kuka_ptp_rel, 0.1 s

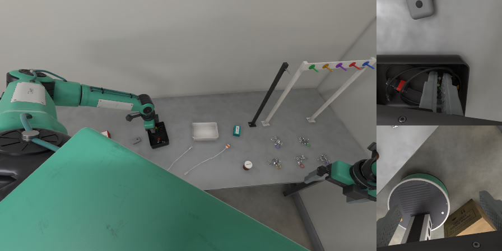R joints 108 59 -129 127 -98 65 -113, 441 -281 269, 0 1 -100, -1 -100 -1, 110. L joints 50 66 -92 94 69 -54 161, 464 450 32, -1 -1 -100, 81 59 -1, 7. Torso joints 819. Head 29 55. Camera 118 36 799, 50 28 -82, 48 -88 0

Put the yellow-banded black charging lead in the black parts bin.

L: PTP_REL {A1 -0.03, A2 -0.04, A3 0.00, A4 -0.13, A5 0.04, A6 0.06, A7 -0.09}
L: GRIP(0.0)
